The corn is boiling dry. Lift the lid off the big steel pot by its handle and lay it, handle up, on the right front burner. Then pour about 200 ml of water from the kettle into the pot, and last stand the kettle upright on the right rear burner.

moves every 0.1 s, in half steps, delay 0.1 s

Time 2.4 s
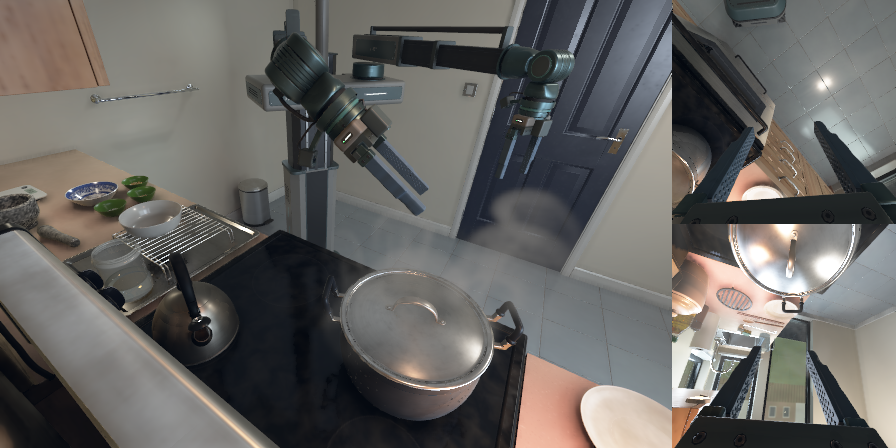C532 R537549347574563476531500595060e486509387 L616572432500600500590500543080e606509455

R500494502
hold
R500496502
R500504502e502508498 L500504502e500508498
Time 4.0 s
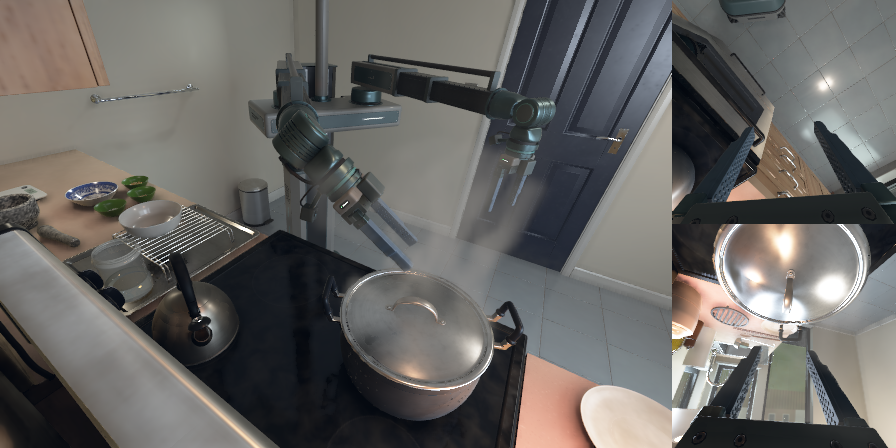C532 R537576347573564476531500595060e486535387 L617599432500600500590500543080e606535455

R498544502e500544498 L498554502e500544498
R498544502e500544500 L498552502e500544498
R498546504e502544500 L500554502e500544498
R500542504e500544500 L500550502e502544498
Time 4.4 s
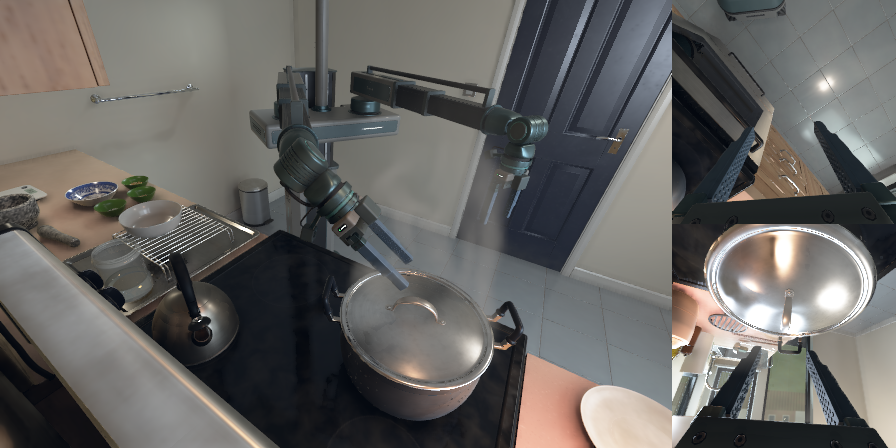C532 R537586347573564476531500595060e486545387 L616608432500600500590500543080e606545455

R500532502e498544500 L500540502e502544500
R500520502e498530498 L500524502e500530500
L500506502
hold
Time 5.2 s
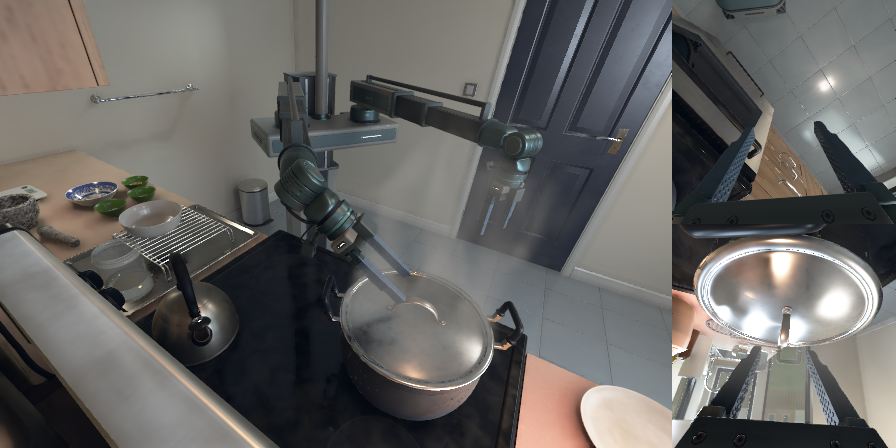C532 R537592347574563476531500595060e486552387 L617615432500600500590500543080e606552455

R520514494505504512500
R527522492505504516500
R529524492505504518482
R529524492505502518500
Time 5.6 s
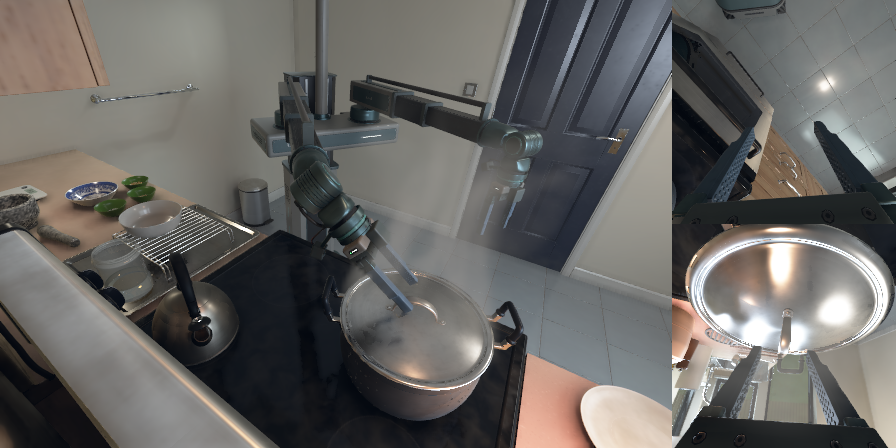C532 R542597345566571476533500594060e494552384 L617615432500600500590500543080e606552455

R527524492505502518500
R521518492505502516500
R514512497505502512460
R508504499502500506460
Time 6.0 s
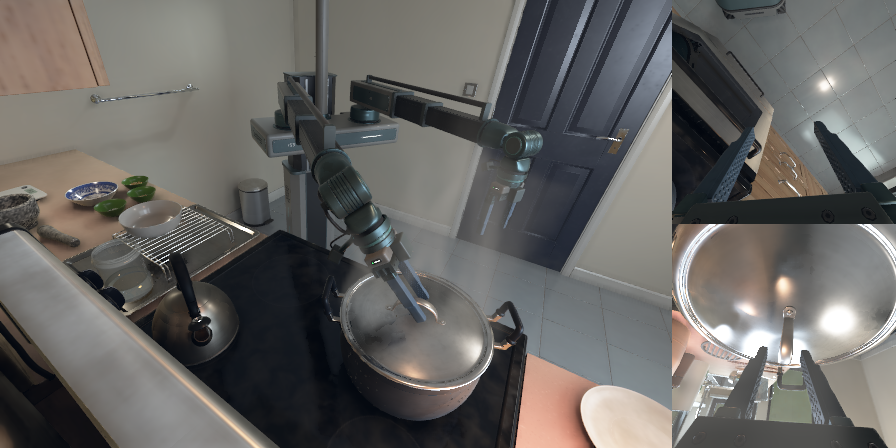C532 R547601343558579479535500594029e503552381 L617615431500600500590500543080e606552455

R504500502500500504471
hold
hold
hold
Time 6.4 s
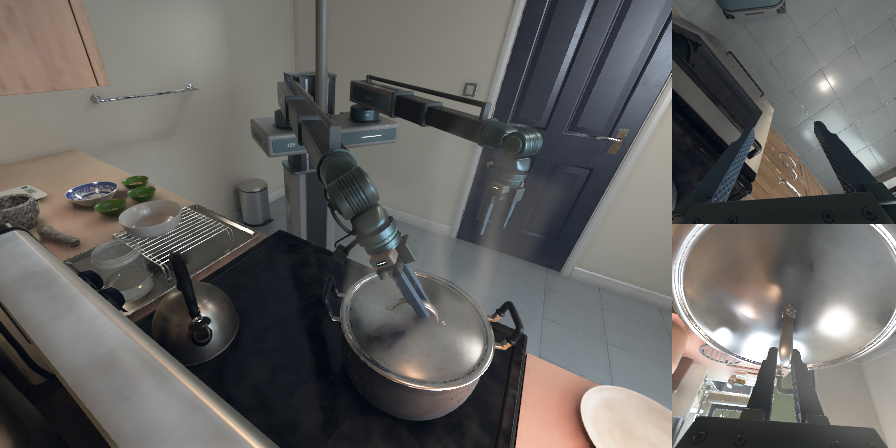C532 R547602343557580479535500594017e504552381 L617614432500600499590500543080e606552455

hold
hold
hold
L498498502
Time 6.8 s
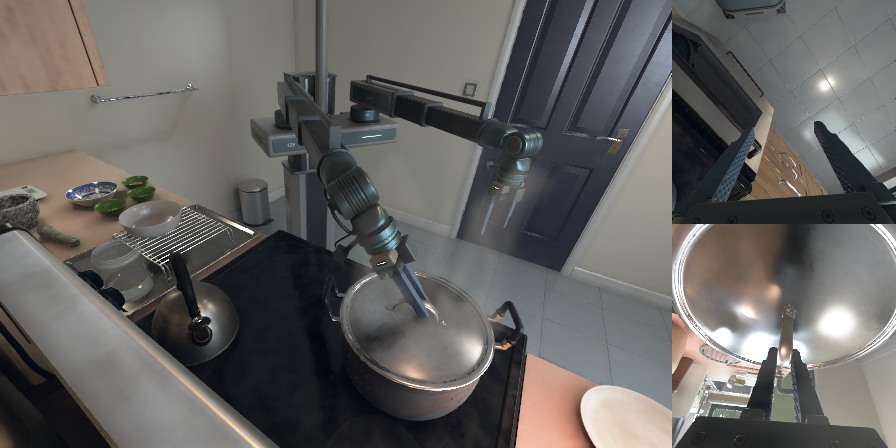C532 R547602343557580479535500594017e504552381 L617614432500600499590500543080e606552455

hold
hold
hold
R500492500 L500494500
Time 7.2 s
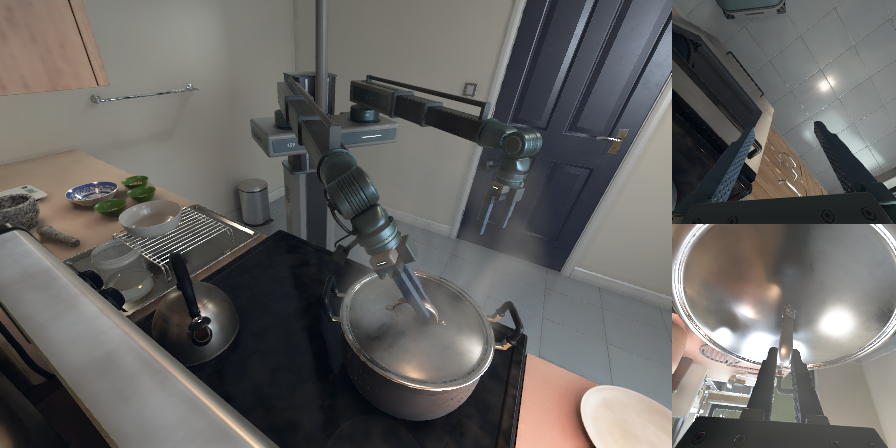C532 R547602343557580479535500594017e504552381 L616614432500600499590500543080e606552455

R500480500e500484496 L500480500e502484498
R500460502e500466498 L500462502e500466500
R498442506e496456498 L498444506e500456500
R498432506e492452501 L498436506e500452500
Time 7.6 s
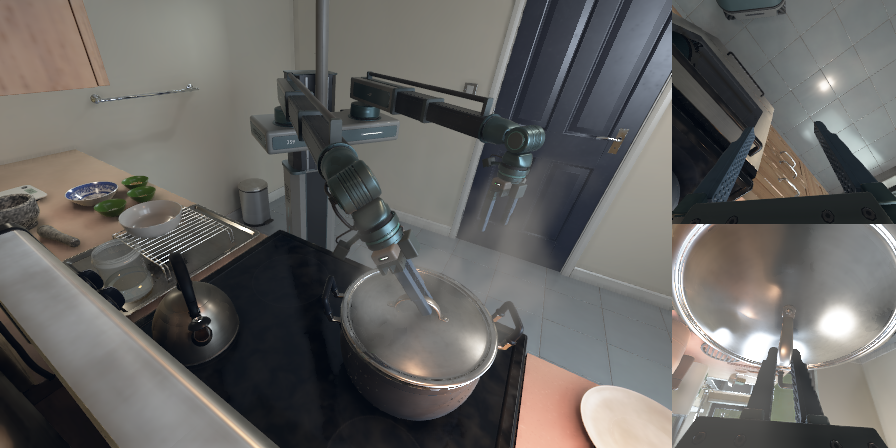C532 R547596343557580479535500594017e504546381 L616609432500600500590500543080e606546455

R498434502e492454499 L500436502e502454498
R498438502e496454496 L500438500e502454496
R498450502e504456494 L500448502e502456498
R500468504e507470493 L500464504e502470498
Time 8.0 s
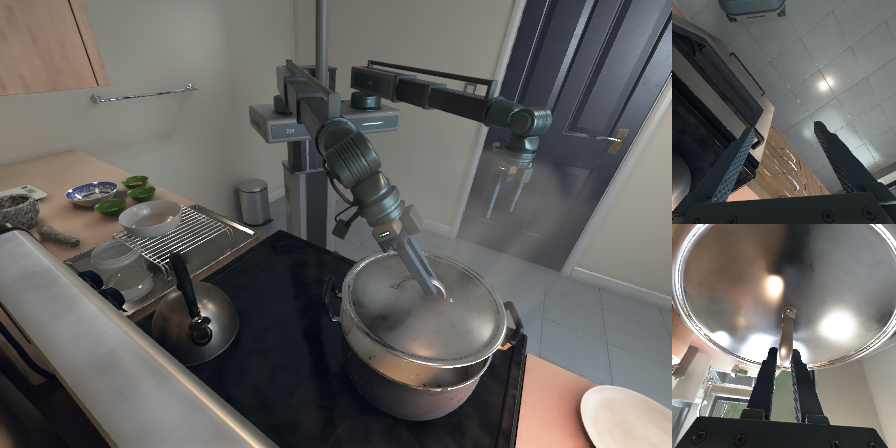C532 R547586343557579478535500594017e504535381 L616599431500600500590500543080e606535455

hold
L500498502
hold
hold
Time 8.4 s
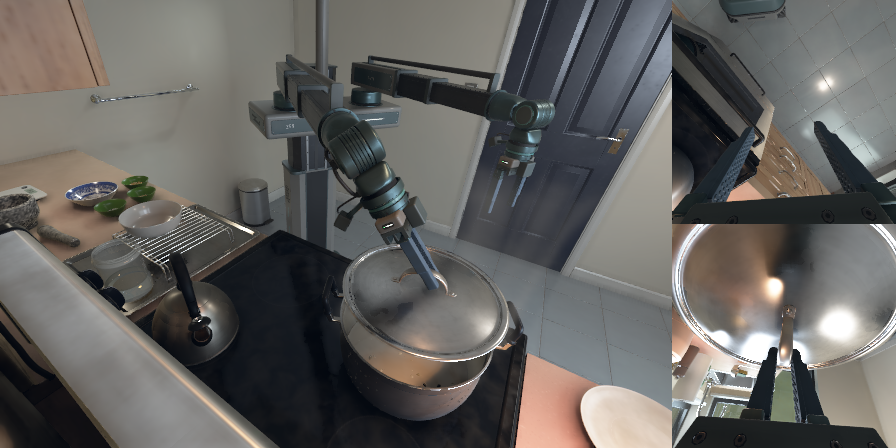C532 R547585343557580479535500594017e505534381 L617597432500600500590500543080e606534455

R478492520500506500500
R457492538500516500500
R438492557500524500500
R429492570500528500500
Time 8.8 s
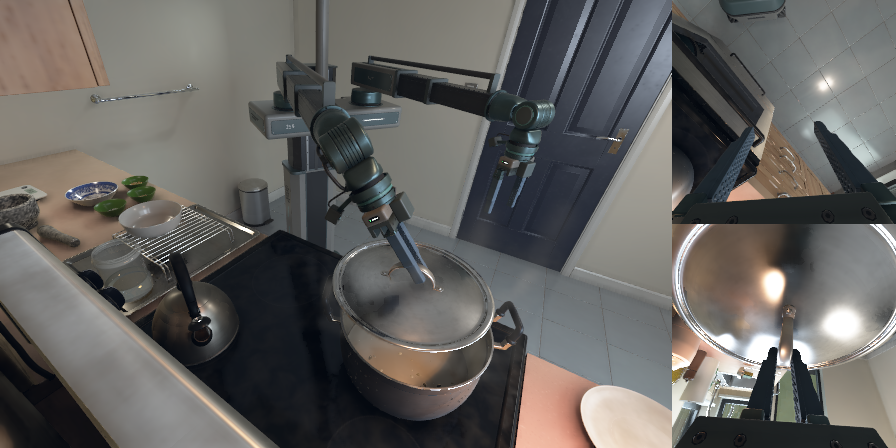C532 R540584349554579473544500590017e499534391 L616597432500600500590500543080e606534455

R422494574500530500500
R420494573500532500500
R419494571500532500500
R422496572500530500500
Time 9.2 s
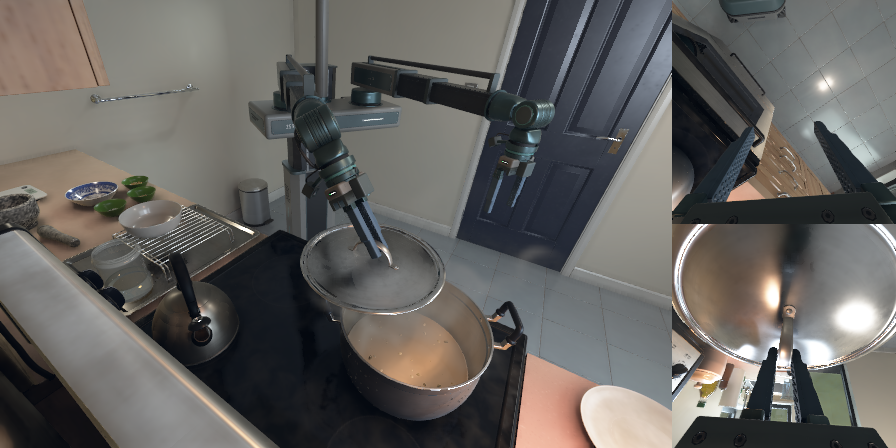C532 R523584364547579461564500577017e488534413 L617597432500600500590500543080e606534455

R422496572500530502500
R422496572500532500500
R422494572500532500500
R422496574500530500500
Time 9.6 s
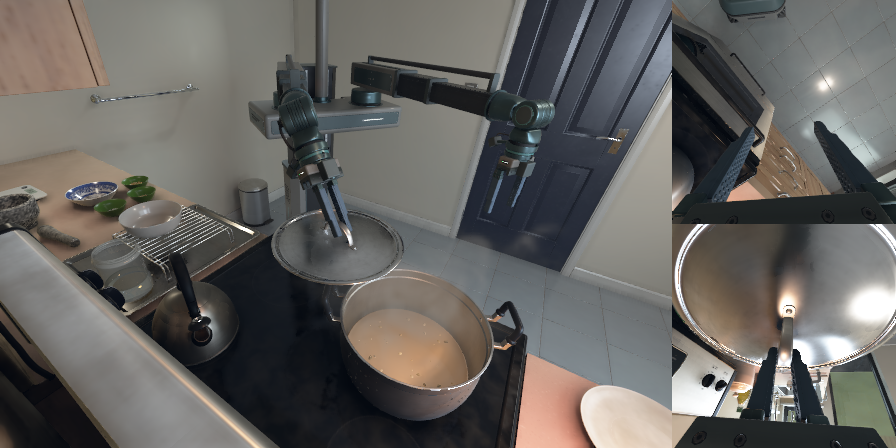C532 R506584379537579451580500560017e479534435 L617597432500600500590500543080e606534455

R420496575500530500500
R420496575500532500500
R420496573500532500500
R422496572500530500500
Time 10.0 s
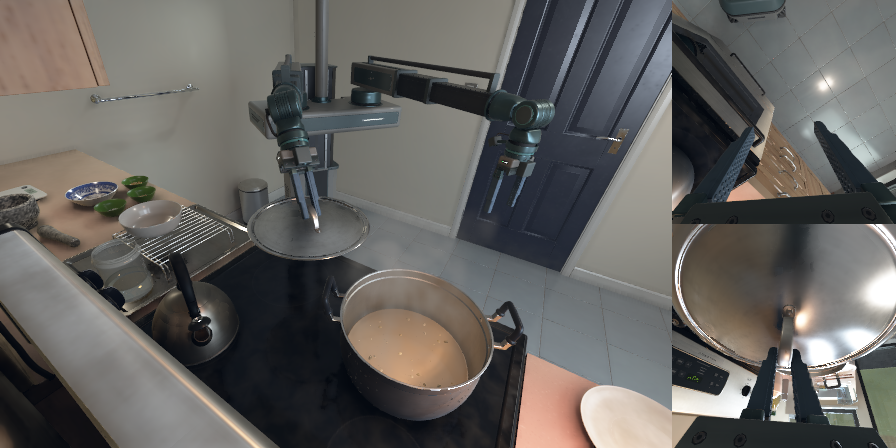C532 R489584394524579444592500540017e470534454 L617597432500600500590500543080e606534455

R437496561500524500500
R453496544500518500500
R476498524
hold
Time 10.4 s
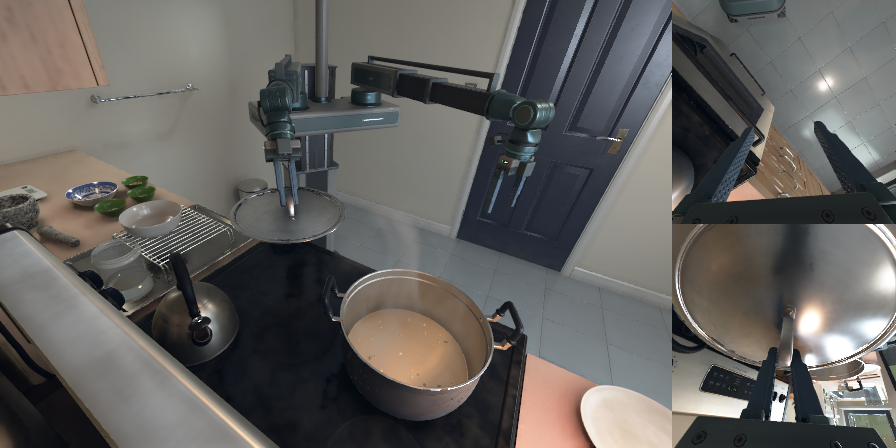C532 R479584403517579442596500527017e466534465 L616597432500600500590500543080e606534455

hold
R500496502500500500500
hold
R500502504e502506500 L498502502e500506500
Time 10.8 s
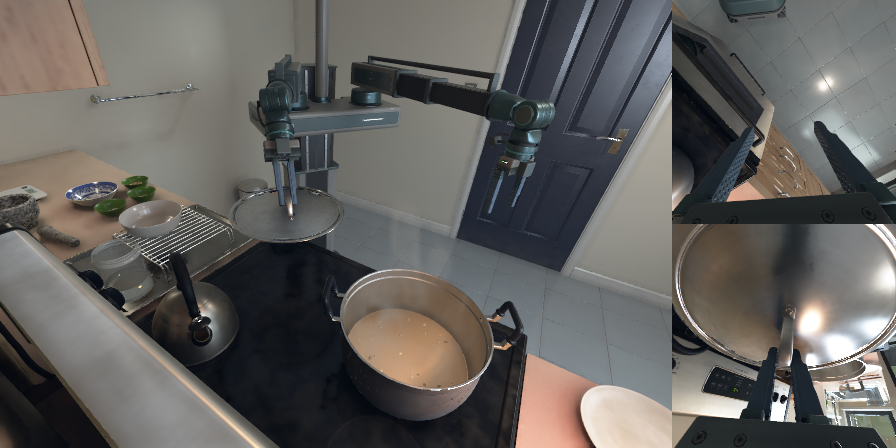C532 R479584403517580442596500527017e466534465 L617597432500600500590500543080e606534455

R500512504e502516500 L500512502e500516500
R500522502e502528500 L500524502e500528500
R500532502e502536500 L500534502e500536500
R500542502e502542496 L500544504e500542500
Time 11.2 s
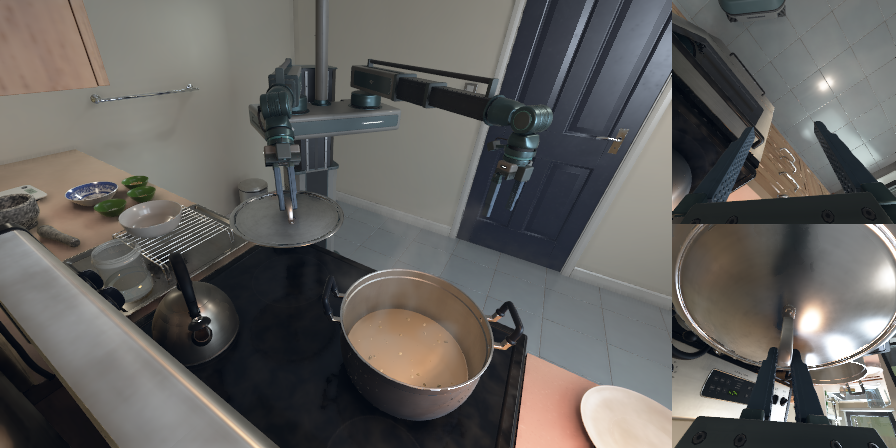C532 R479589403517579442596500527017e466539465 L616602432500600500590500543080e606539455

R498552504e504546494 L500552504e500546500
R498554504e504546494 L500554502e500546500
R500550504e502544496 L498556502e500544498
R500548502e502544498 L498554502e500544500
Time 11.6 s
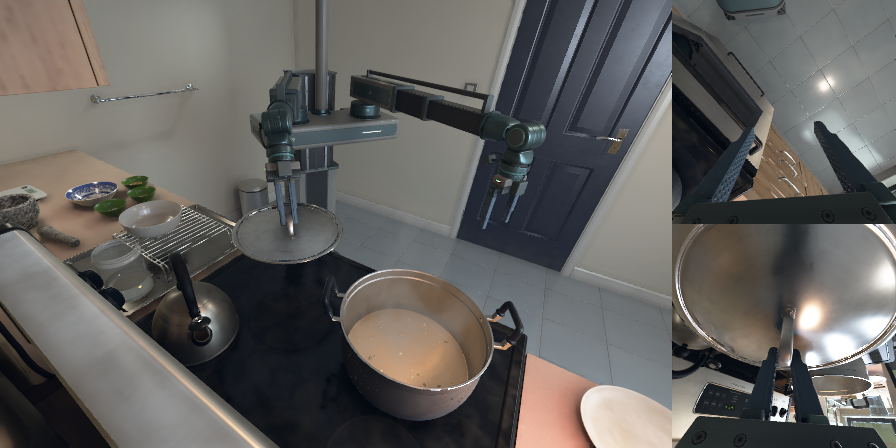C532 R479600403516581443596500528017e466549464 L616612432500600500590500543080e606549455

R500550502e502546498 L500556502e500546500
R498548502e502544498 L500554502e500544498
R498548504e502544500 L500554502e500544500
R500546504e502544500 L500552504e500544500
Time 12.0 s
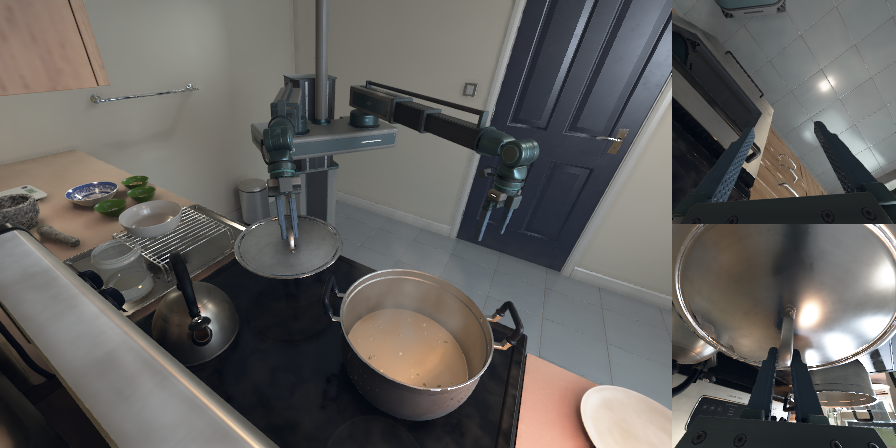C532 R479610403516581443596500527017e466559464 L616622432500600500590500543080e606559455

R500548504e502546498 L500556502e500546500
R500548502e502546498 L500554502e500546500
R498548502e502544498 L500554502e500544500
R498548502e502544498 L498554502e500544500
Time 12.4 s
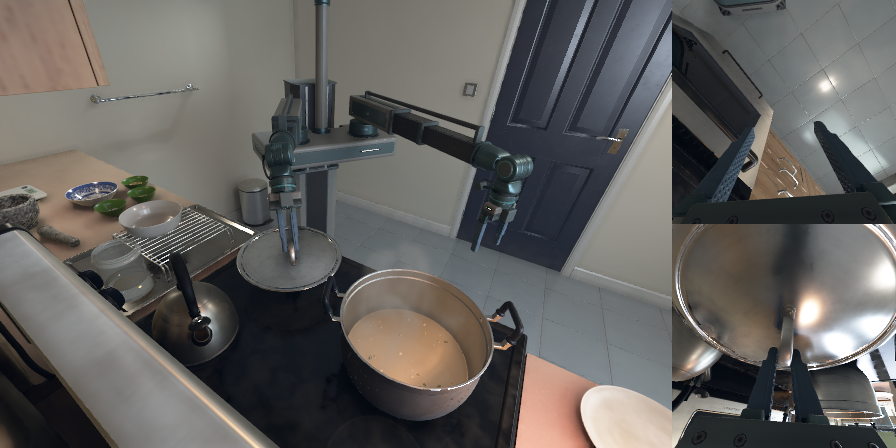C532 R479620403516581443596500527017e466569464 L617632432500600500590500543080e606569455

R500548504e502544498 L500554502e500544500
R500548504e502546498 L500554502e500546500
R500548504e502544498 L500554502e500544500
R498546502e502546500 L500552502e500546500
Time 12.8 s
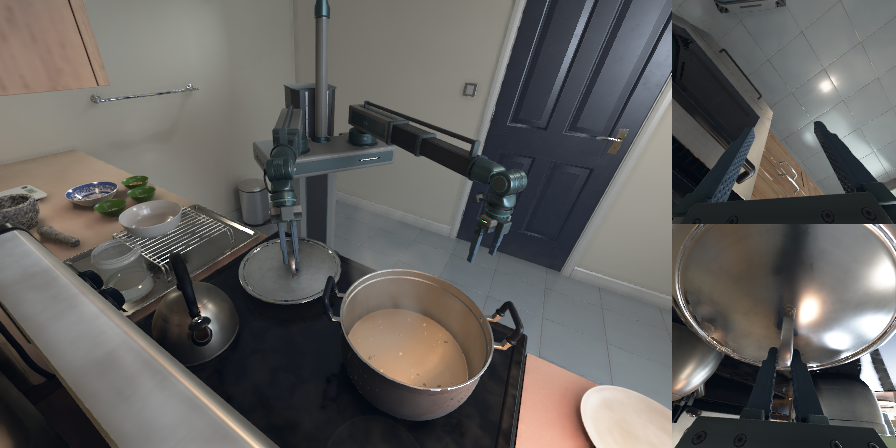C532 R479630403516581443596500528017e466579464 L617642432500600500590500543080e606579455

R498536502e500544504 L500542502e500544500
R500524502e500534506 L500530502e500534500
R500510504e502518502 L498514504e500518500
hold
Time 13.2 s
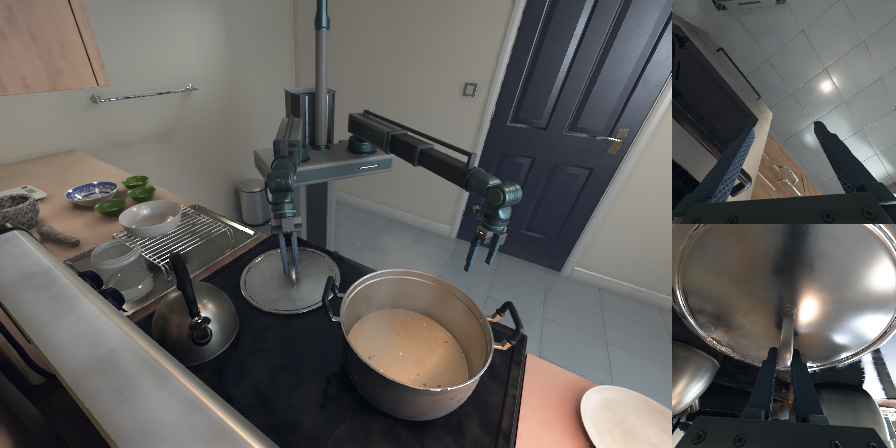C532 R479636403517579441596500527017e466586465 L617649432500600499590500543080e606586455

hold
hold
hold
R500498502500500500527
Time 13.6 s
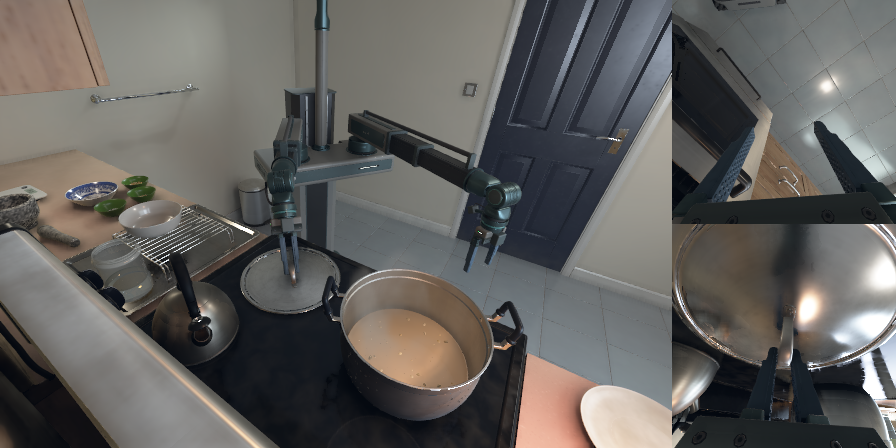C532 R479636403517579441596500527017e466586465 L616649432500600499590500543080e606586455

R500496500
hold
hold
hold
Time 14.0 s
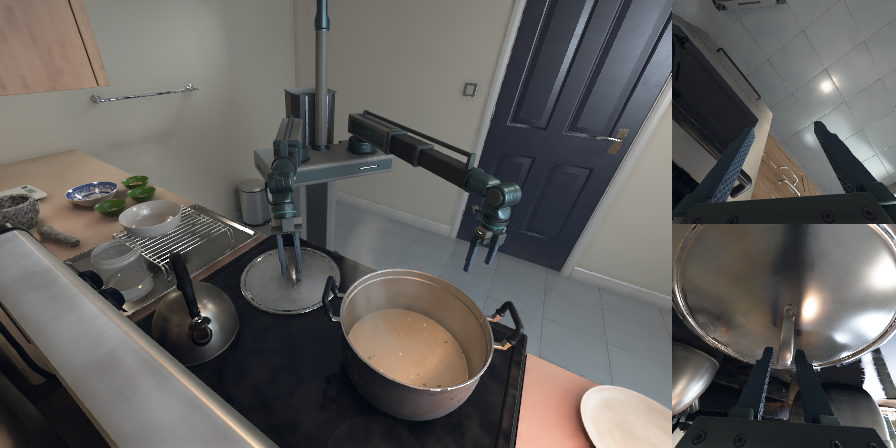C532 R479636403517579441596500527043e466586465 L616649432500600499590500543080e606586455

hold
hold
hold
hold
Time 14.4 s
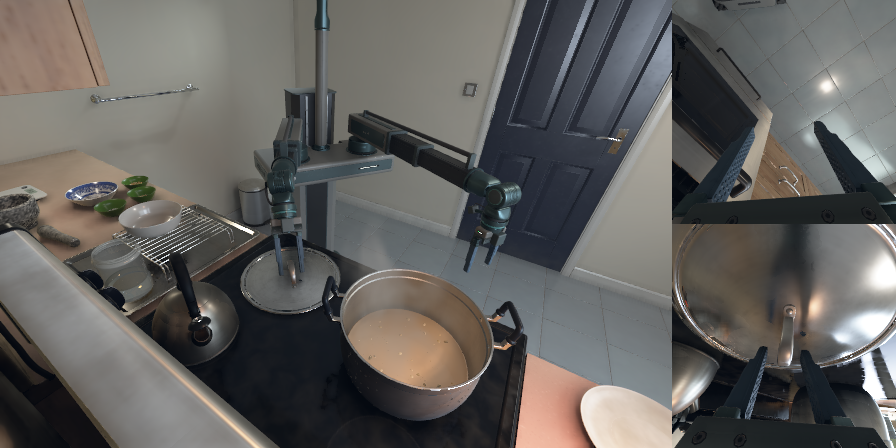C532 R479636403517579441596500527044e466586465 L616649432500600499590500543080e606586455

hold
R498486500492502499500
R496474496484504499500
R487464489476510504500
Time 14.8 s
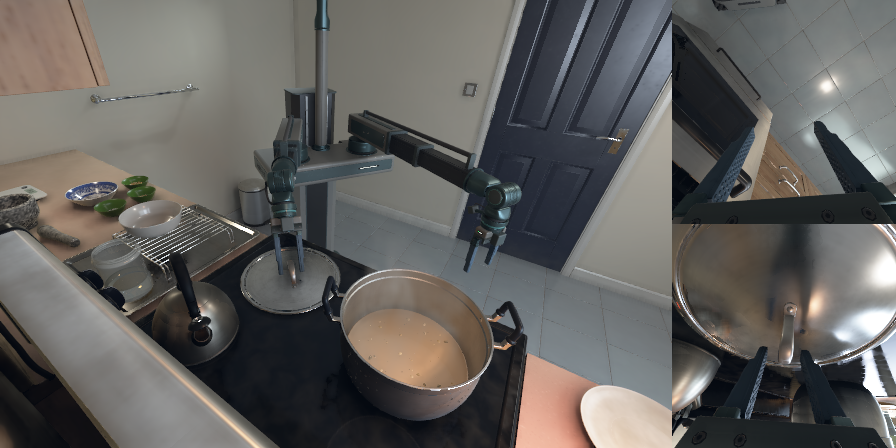C532 R478634403516576437597501526044e466586468 L616649432500600500590500543080e606586455

R478458482473514510500
R472460478473518514500
R468462476477522518500
R464466475481526520500
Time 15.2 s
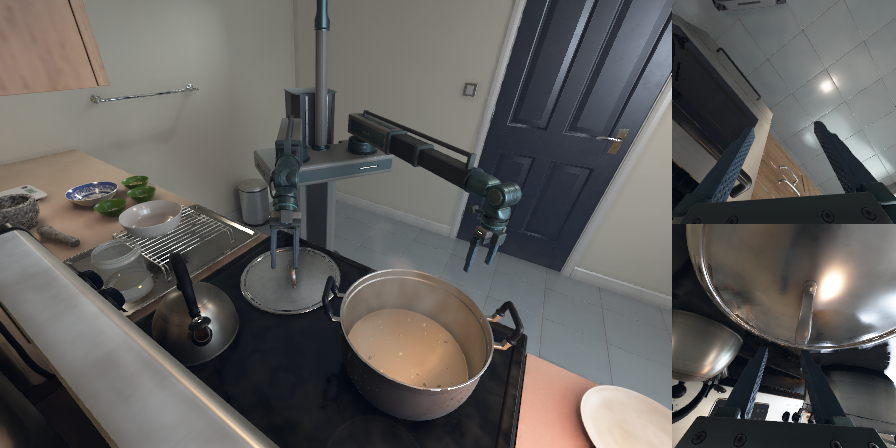C532 R473627398501564423598514512044e469586471 L616649432500600499590500543080e606586455

R462468475484526521500
R462468477488526523500
R462468477490528525500
R460466477490528525500
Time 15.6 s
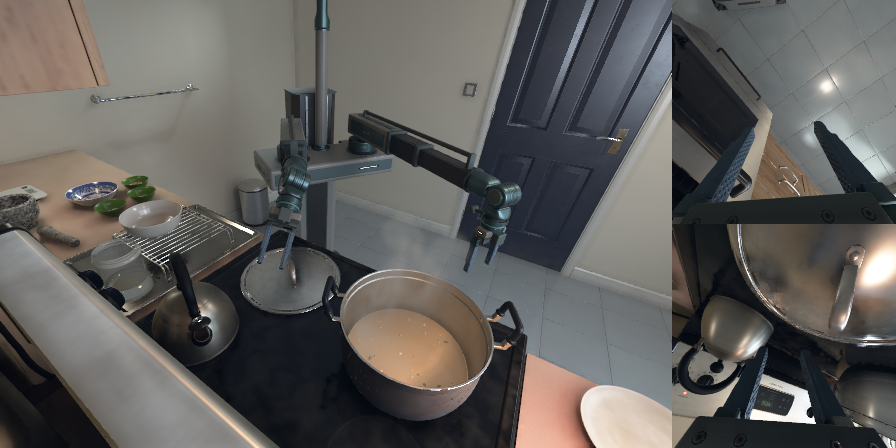C532 R465621393476555420595530492044e475586467 L616649432500600499590500543080e606586455

R460466477492528523500
R458464479492528523500
R460464479494528525500
R460462479496528524500
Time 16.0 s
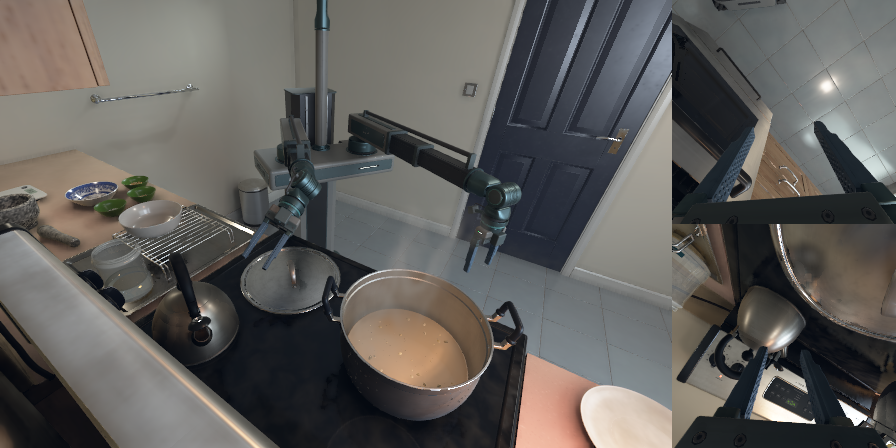C532 R457614387451544425585545471044e481586459 L616649432500600499590500543080e606586455

R460460479496528524500
R458458481496528522500
R460458481496530522500
R458456481498530524500
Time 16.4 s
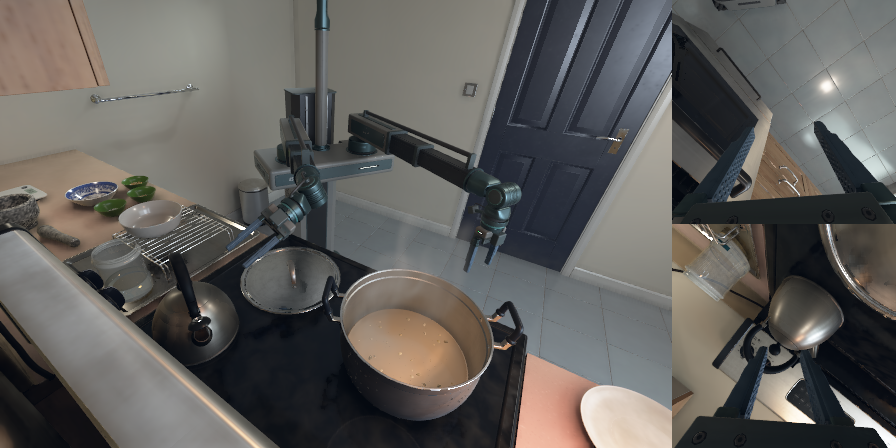C532 R448607383430532436568557454044e485586447 L616649432500600499590500543080e606586455

R458456479498528524500
R456456479498528522500
R454458480500528520500
R458464481499524516500
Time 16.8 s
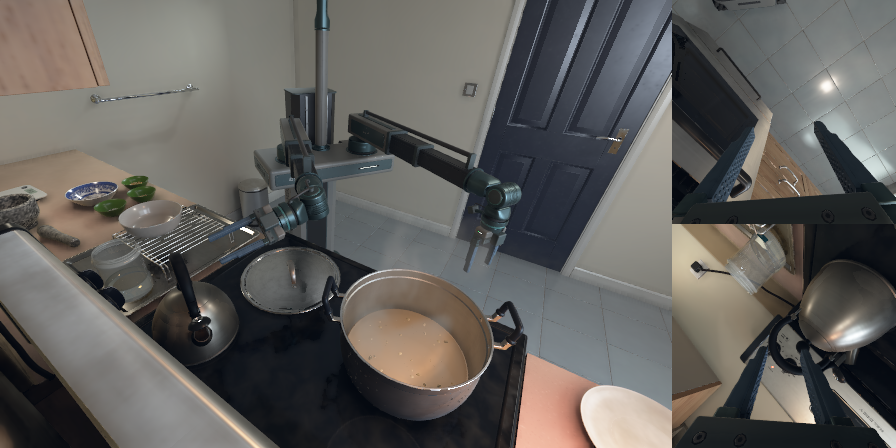C532 R439599378414519452547566441044e486586432 L616649432500600499590500543080e606586455

R465474485501518512500
R479484492 L500496502
R492492499
hold
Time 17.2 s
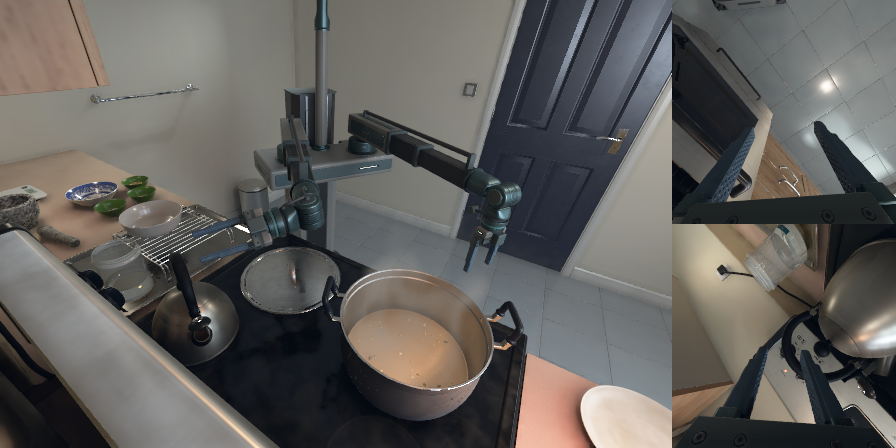C532 R434596375410515459539568438044e485586426 L616649432500600500590500543080e606586455

hold
hold
hold
R485500493500502498500
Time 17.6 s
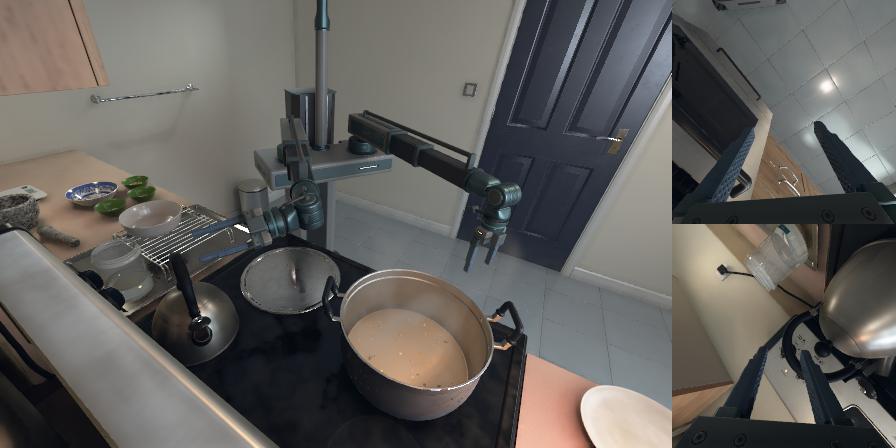C532 R434596375410514459539568438044e485586426 L616649432500600500590500543080e606586455

R471504484502504496500
R460508477502504496500
R460510477502504494500
R456510481502502494500
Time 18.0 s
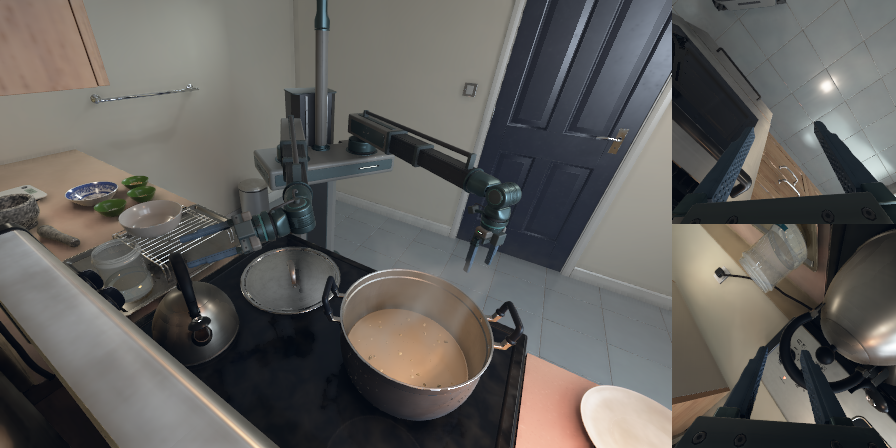C532 R427598371409518462539568438044e479586420 L616649432500600499590500543080e606586455

R457510483504500494500
R463506487
R473502490502500498460
R486500495500500498460
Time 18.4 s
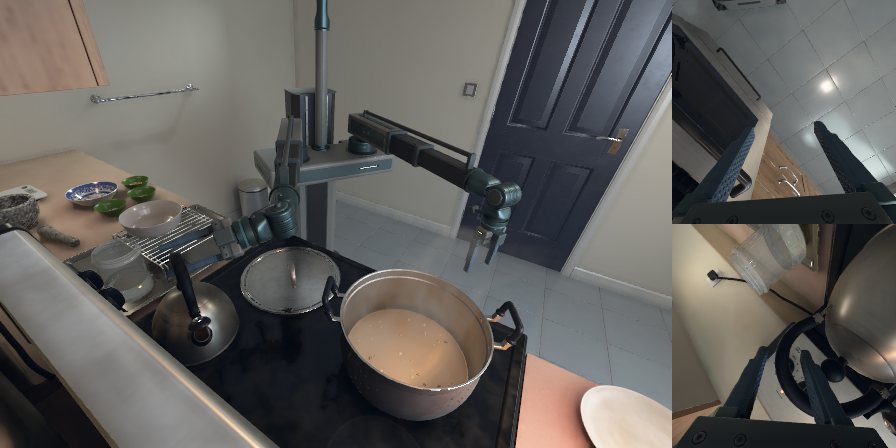C532 R419600367410521462541568439044e472586416 L616649432500600499590500543080e606586455

R492498501500500498460
hold
R500496502500500500470
hold
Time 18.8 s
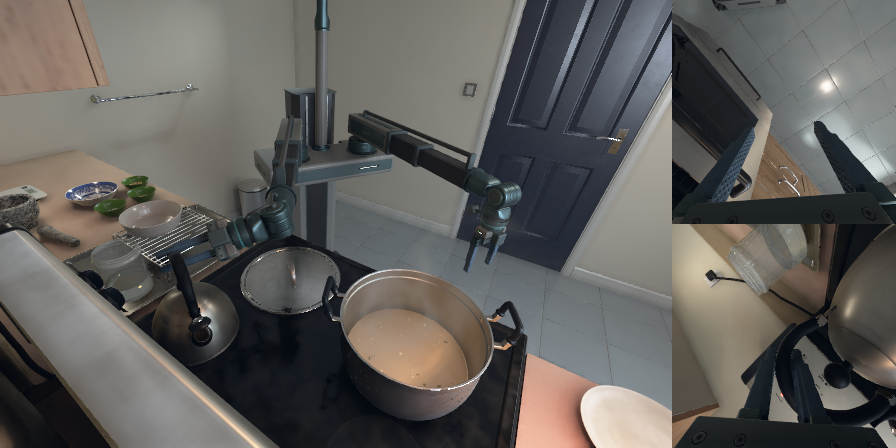C532 R418600367410522463542568439019e471586416 L616649432500600499590500543080e606586455

hold
R500498502
hold
hold
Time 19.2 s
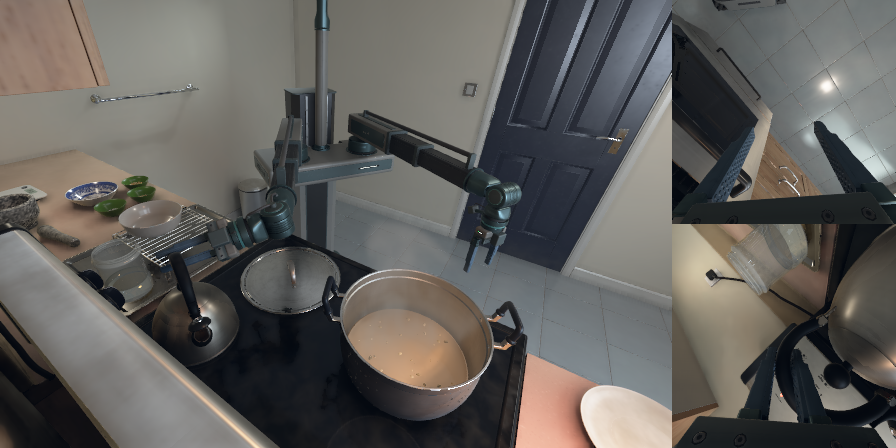C532 R418600367410522463541568440019e471586416 L616649432500600499590500543080e606586455

R500496502 L500494500
R500488502e502492500 L500488500e500492498
R500478502e502480500 L500476502e500480500
R500464504e500468500 L500464504e500468500
